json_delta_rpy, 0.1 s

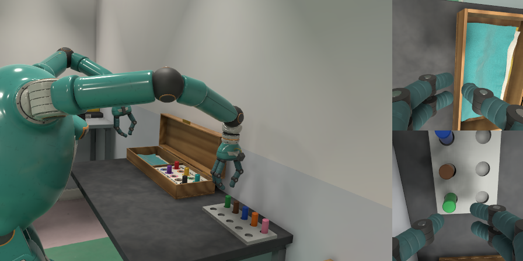R 591 -332 99, 0 1 -100, -100 0 0, 29, tips 0 -24 146, 12 22 147, -12 22 147. L 438 273 157, 25 0 -97, 97 -1 25, 8, tips 0 13 145, 12 -13 147, -12 -12 147. Base. Camera -85 -1286 508, 49 85 -19, 87 -48 6

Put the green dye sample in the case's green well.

{"right": {"position": {"x": 3.9, "y": 0.1, "z": -6.2}, "grip": 0.22}}
